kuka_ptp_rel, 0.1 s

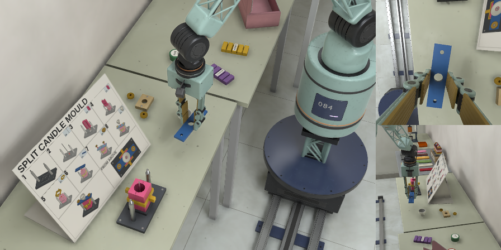R joints 37 29 110 -1 42 -26, 583 -415 132, -2 1 -100, -18 -98 0, 37. Torso joints 25. Base. Camera 1635 -8 1419, -61 -24 -76, -37 93 0

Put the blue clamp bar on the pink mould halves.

PTP_REL {A1 -0.69, A2 1.09, A3 -3.20, A4 0.19, A5 2.26, A6 0.14}
GRIP(28.6)
